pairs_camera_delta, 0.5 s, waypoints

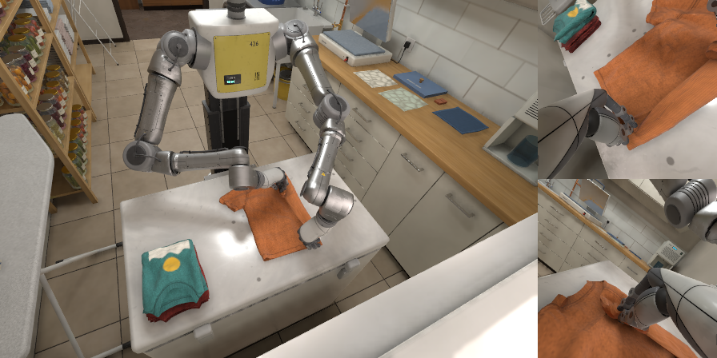R 36 29 1034, 24 49 84, 83 -55 9, 0, tips 17 42 135, 26 54 136, 9 56 136, -11 51 131. L 161 209 896, 34 51 79, 87 -48 -6, 0, tips 20 -59 129, 29 -64 138, 5 -43 129, -11 -51 131. Base. Camera 829, 9 -66 -74

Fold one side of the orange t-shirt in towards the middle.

R: position x=+0 y=+0 z=+0 rotation rx=+0.3 ry=+0.4 rz=-0.3 thumb thumb_x=+7 thumb_y=+48 thumb_z=-29 index index_x=-9 index_y=-27 index_z=-15 middle middle_x=-4 middle_y=-15 middle_z=-9 ring ring_x=+0 ring_y=+0 ring_z=+0 | L: position x=-4 y=+3 z=+1 rotation rx=+0.1 ry=+0.6 rz=-0.4 thumb thumb_x=+3 thumb_y=-29 thumb_z=-20 index index_x=-10 index_y=+34 index_z=-16 middle middle_x=+0 middle_y=+1 middle_z=+0 ring ring_x=+0 ring_y=-1 ring_z=+0 | base forward=+0 left=+0 turn_left=+0.0
